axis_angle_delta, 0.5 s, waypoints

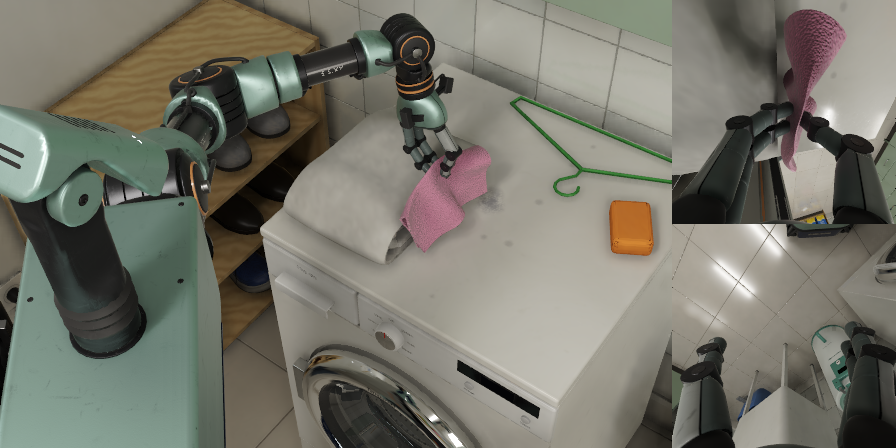R 544 -236 54, 0 0 -100, 0 100 0, 126, tips 0 -75 146, 12 74 147, -12 74 147. L 455 589 123, 15 -18 -97, 66 -72 23, 4, tips 0 23 145, 12 2 145, -12 1 145. Camera 249 -523 1219, 2 68 -74, 99 -11 -7

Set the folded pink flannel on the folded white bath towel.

right position: 0.0 0.0 0.0; rotation: 0.49 -0.87 0.04 0.1
left position: -4.7 7.9 -1.3; rotation: -0.08 -0.45 -0.89 1.6; gripper: 0.0; thumb: 0.0 -0.9 -0.3; index: 0.0 0.5 -0.2; middle: 0.0 0.4 -0.3
